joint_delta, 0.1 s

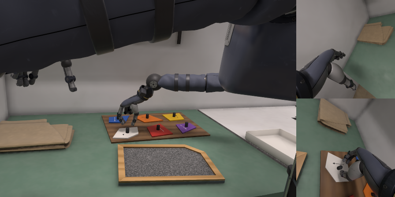R joints -3 43 -6 94 36 -49 9, 488 -408 66, 0 0 -100, 100 0 0, 29, tips 15 25 124, 24 69 125, 6 69 125, -10 40 66, -21 39 59. L joints 69 33 -71 120 41 -98 75, 503 76 329, 0 0 -100, -100 0 0, 96, tips 15 12 123, 21 -106 124, 4 -106 125, -13 -107 122, -28 -104 102. Torso joints 796. Base. Camera 143 520 456, 26 -93 -27, -96 -29 7

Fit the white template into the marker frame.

R505489491476495518491499t500502499i500501500m500499500r500500500l500500500 B500500500
